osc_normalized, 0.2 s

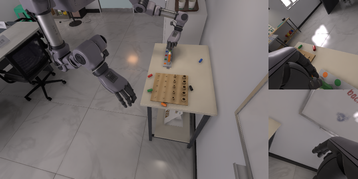R 381 -280 357, 0 -1 -100, 100 0 0, 96, tips 15 -12 123, 26 105 124, 5 106 125, -16 106 122, -40 102 103. L 362 426 130, 1 0 -100, 21 98 1, 0, tips 23 -42 124, 22 -60 126, 5 -54 124, -12 -43 56, -28 -40 51. Base. Camera 658 -564 849, -38 51 -77, 87 49 -10

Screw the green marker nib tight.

[0.000, 0.000, 0.000, 0.000, 0.000, 0.000, -1.00, 0.000, 0.000, 0.000, 0.000, 0.000, 0.000, 0.000, 0.000, 0.000, 0.000, 0.000, 0.000, 0.000, 0.000, 0.000, 0.006, -0.004, 0.003, -0.004, -0.006, -0.642, 1.00, -0.009, 0.007, 0.005, 0.000, 0.000, 0.000, 0.000, -0.006, 0.007, 0.000, 0.000, 0.000, 0.000, 0.000, 0.000, 0.000, 0.000, 0.000]
